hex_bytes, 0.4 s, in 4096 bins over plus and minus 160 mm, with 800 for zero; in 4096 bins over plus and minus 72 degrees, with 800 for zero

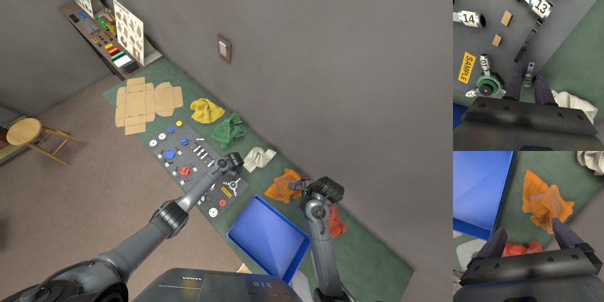R 339 725 62, 0 100 0, 7 0 100, 94. L 40 896 216, 0 100 0, 39 0 92, 29. Base. Camera 928, 0 93 36, 100 0 0

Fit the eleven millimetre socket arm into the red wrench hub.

800800800800800800000800800800800800800FFF800800800
